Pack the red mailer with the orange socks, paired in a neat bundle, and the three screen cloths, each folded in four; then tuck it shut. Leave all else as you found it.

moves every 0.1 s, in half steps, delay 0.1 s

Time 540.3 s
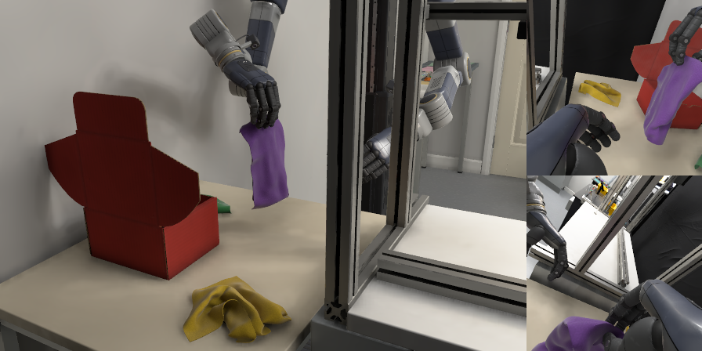C520 R500568527512599488571483432004t515539622i521558624m504559624r487555622l472557610e489562611 L546598537423560522533507594046t515484624i521423625m504422625r487422622l472420610e629560619

R491462496498510497500 L497498504512480521500t500501500
R492462498496510497500 L497500504511480519500t500502500i500499500m500499500l500499500
R492462498497508499500 L497500504509480520500
R490464499499508498500 L497498504508480518500
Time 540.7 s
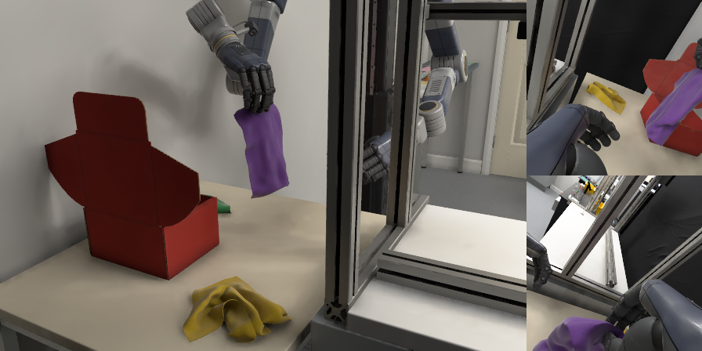C520 R498560525513598485566480427004t515539622i521558624m504559624r487555622l472557610e488560609 L545598537412546514518503598048t515485624i521422625m504421625r487420622l472419610e628558623

R493476499499506498500 L497498504506488510500
hold
hold
hold
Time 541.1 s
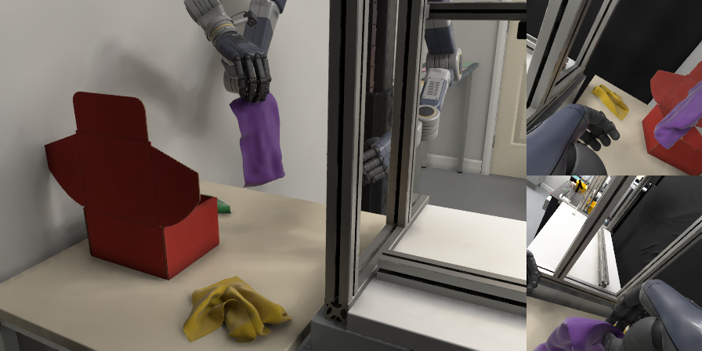C520 R496555525514598484563479425004t515539622i521558624m504559624r487555622l472557610e487559607 L544597537408538508508500600050t515486624i521421625m504421625r487420622l472419610e626557626

hold
hold
L499498503
hold
